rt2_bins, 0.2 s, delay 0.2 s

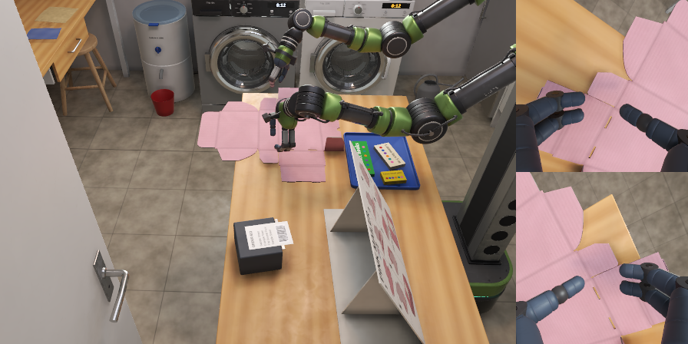R 791 -129 84, 26 4 -96, -34 -93 -13, 40, tips 0 -29 129, 12 28 130, -12 28 131. L 783 198 83, 27 -3 -96, 40 -90 14, 40, tips 0 29 129, 12 -28 130, -12 -28 131. Base. Camera 794 1318 1025, 3 -72 -69, -100 -4 0

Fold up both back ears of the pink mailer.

0 131 127 118 127 128 127 174 128 128 128 128 128 128 128 128 128 131 129 118 129 129 129 174 128 128 128 128 128 128 128 128 128 128 128 128
